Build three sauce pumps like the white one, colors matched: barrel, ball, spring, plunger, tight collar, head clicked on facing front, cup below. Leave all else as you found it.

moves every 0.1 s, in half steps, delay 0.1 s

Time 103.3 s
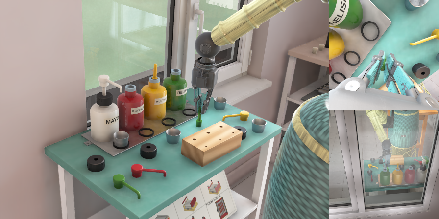C527 R543667587500600500593500463010e632535553

R495458507
R490442518
R482426529e513494492
R475416540e510496497
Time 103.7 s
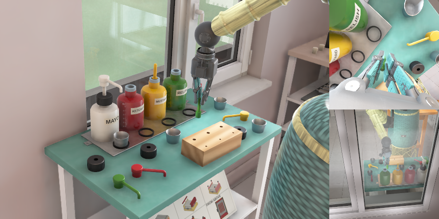C527 R541657590500600500593500463010e634533551

R472414546e502498498
R471416551e492500499
R467422553e482504502
R466426559e475508506
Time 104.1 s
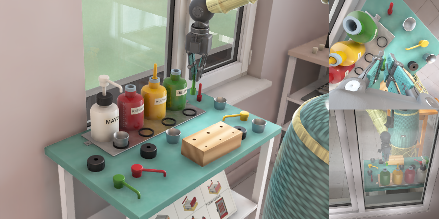C527 R535638600500600500593500463010e635533550

R461436566e463516511
R457446569e454524515
R455464571e448532519
R459482568e446536522
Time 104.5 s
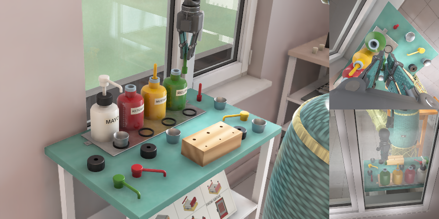C527 R527625614500600500593500463010e628536552

R469498553e458532518
R480506531e474522514
R492504513
hold
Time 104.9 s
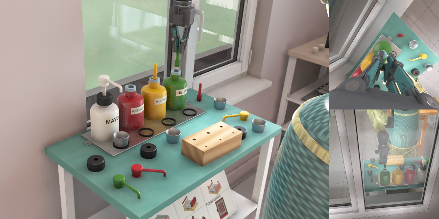C527 R521625624500600499593500463010e619543556

R500500500
hold
R498502500
R498510500
R498520500502500498500
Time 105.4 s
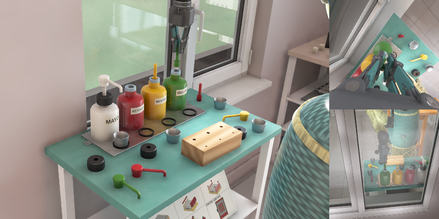C527 R521625624500600500593500463010e618543557

R498524500
R498524498500500500500
R500528500
R502530500
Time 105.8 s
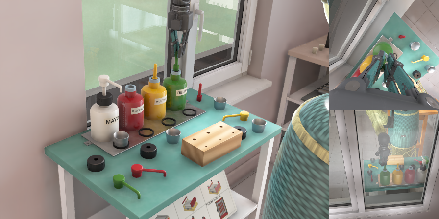C527 R520630624500600501593500463010e617544557

R500530500
R500528500
R500520500
hold
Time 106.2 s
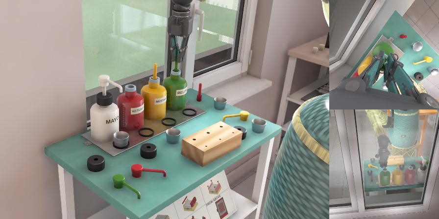C527 R521634624500600500593500463010e617545558

hold
hold
R500500500
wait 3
R500500500500500500515
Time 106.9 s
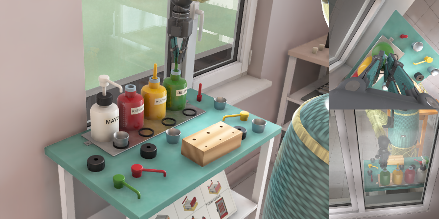C527 R521635624500600500593500463010e617545558

hold
hold
hold
R500494498
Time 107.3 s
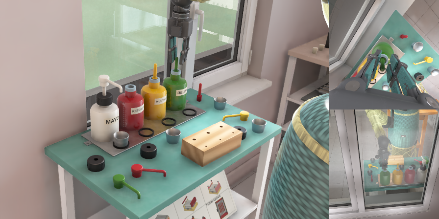C527 R521635624500600500593500463025e617545558

R500486500
R502474502
R506464503
R518464510500500500503
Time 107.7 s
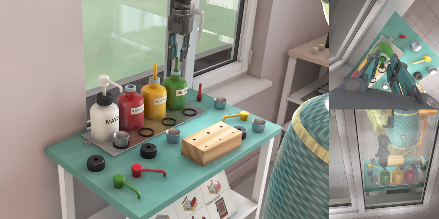C527 R521631624500600500593500463025e617544557

R538476523
R555500533500500500505e540504513
R564534539e546516524
R564564539e540524529
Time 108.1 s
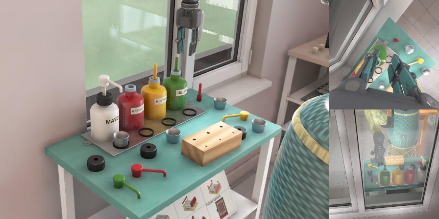C527 R530628630500600500593500463033e622543558

R560582538e534528530
R553586531e526530529
R544586526e520532527
R533574520e513530522
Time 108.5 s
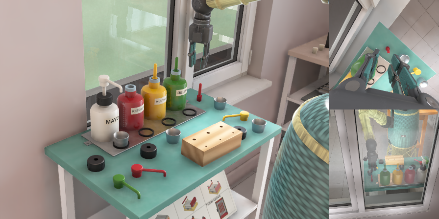C527 R542646638500600500593500463033e630549564

R522554511e508522515
R511530505e503512508
R502510502e501504504
hold
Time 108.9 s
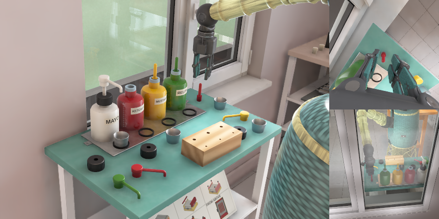C527 R546656640500600500593500463033e632554568

R500498500
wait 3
R498498498
hold
hold
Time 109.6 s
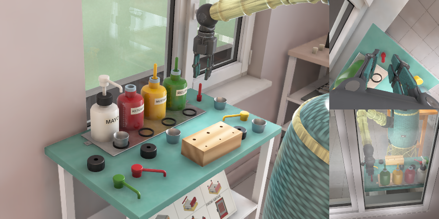C527 R546656640500600500593500463033e632554568

hold
R502510498500500500492
R504524497
R504542499
R502550500
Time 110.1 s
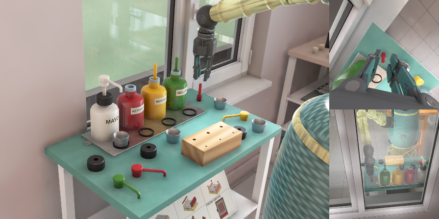C527 R547659640500600500593500463025e632554568

R500540500
R498522500
R498508498
hold
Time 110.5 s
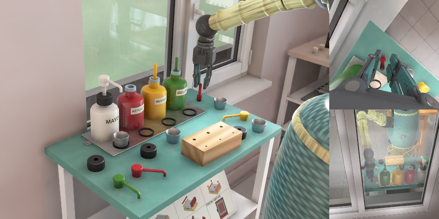C527 R547667640500600500593500463025e630557570

hold
R500498500500500500483
hold
hold
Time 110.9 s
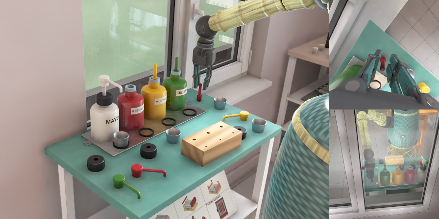C527 R547667640500600500593500463025e630558570

hold
R500498498
R500488498e506500501
R499476494
